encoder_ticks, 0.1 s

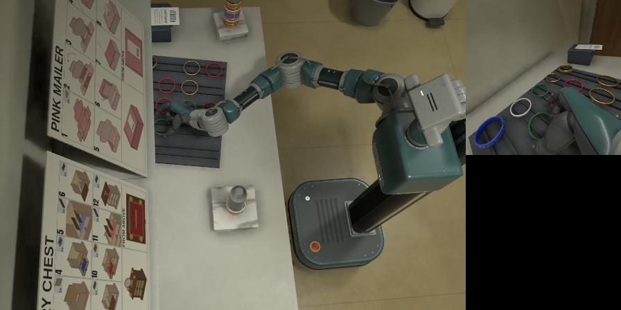R joints 57 36 -61 81 10 -76 133, 743 -238 38, 67 17 -72, 25 -97 1, 50, tips 15 2 125, 15 91 126, 6 44 74, -10 40 66, -21 39 60. Torso joints 623. Base. Camera 687 458 1514, -11 -36 -93, -99 10 8
2702,2454,1358,2964,2165,1183,3556,50,15,2,125,15,91,126,6,44,74,-10,40,66,-21,39,60,623,0,0,2048

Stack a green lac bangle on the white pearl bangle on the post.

2688,2451,1357,2957,2153,1195,3566,39,15,7,125,15,86,126,6,44,74,-10,40,66,-21,39,60,623,0,0,2048
